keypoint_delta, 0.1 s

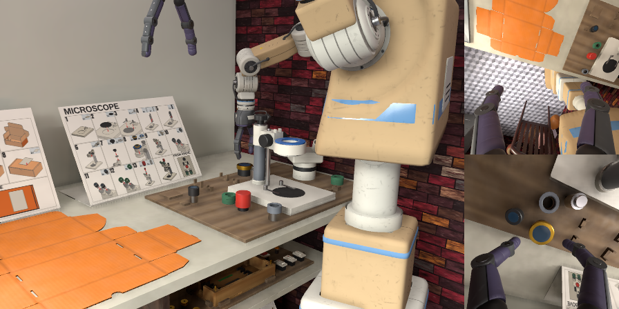R 47 362 1506, 0 100 0, -48 0 -88, 71, tips 0 -44 146, 0 43 146. L -116 13 889, 0 100 0, 47 0 88, 126, tips 0 75 146, 0 -74 147. Base. Camera 452, 0 24 97, 100 -1 0

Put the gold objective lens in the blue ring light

R500507500501499504497499496t500500500i500500500 L500500500
